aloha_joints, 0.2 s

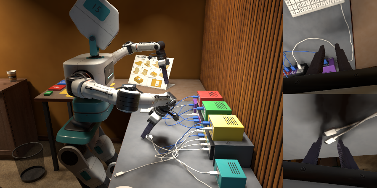R joints 90 35 -106 95 119 -80 -105, 355 -114 21, -47 19 -86, -37 -93 0, 45. L joints 119 67 -106 107 97 -87 34, 468 340 188, 21 -2 -98, 9 100 0, 30. Torso joints 312. Base. Camera 453 -1187 634, -10 94 -33, 99 10 -2
[2.082, 1.172, -1.853, 1.875, 1.694, -1.522, 0.595, 0.23, 1.564, 0.607, -1.852, 1.656, 2.070, -1.394, -1.829, 0.35, 0.312, 0.000, 0.000, 0.000]

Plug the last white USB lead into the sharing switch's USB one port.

[2.102, 1.169, -1.878, 1.876, 1.699, -1.514, 0.595, 0.23, 1.577, 0.603, -1.880, 1.654, 2.080, -1.373, -1.839, 0.35, 0.312, 0.000, 0.000, 0.000]
